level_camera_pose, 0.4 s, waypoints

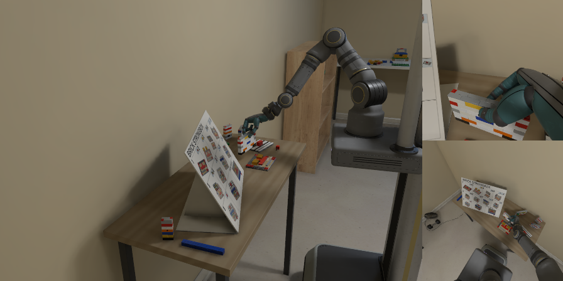R 137 527 1398, -39 73 -56, -81 2 59, 5, tips 13 25 104, 13 49 105, 6 38 52. Base. Camera 654, -1 37 93, 100 3 0
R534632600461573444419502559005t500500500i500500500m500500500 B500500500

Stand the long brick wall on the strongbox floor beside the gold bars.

R539643602470572437410500543000t502511497i502490497
